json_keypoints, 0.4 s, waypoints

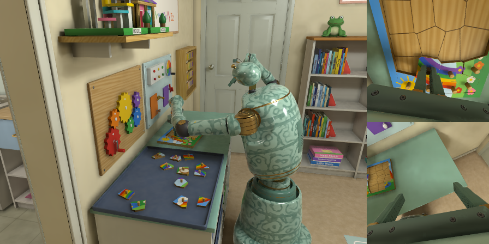R 391 -397 298, 56 0 -83, 1 -100 0, 110. L 613 60 40, 0 2 -100, -98 17 0, 9. Base. Camera -98 1433 686, 41 -85 -34, -90 -43 -1
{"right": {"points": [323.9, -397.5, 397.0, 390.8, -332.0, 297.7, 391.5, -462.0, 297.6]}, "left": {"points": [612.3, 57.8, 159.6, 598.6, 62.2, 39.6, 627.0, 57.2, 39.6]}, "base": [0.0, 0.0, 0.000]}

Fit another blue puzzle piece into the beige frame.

{"right": {"points": [323.9, -397.3, 397.1, 390.8, -331.8, 297.8, 391.5, -461.8, 297.7]}, "left": {"points": [610.9, 61.2, 153.0, 601.6, 64.7, 33.0, 621.3, 61.3, 33.1]}}
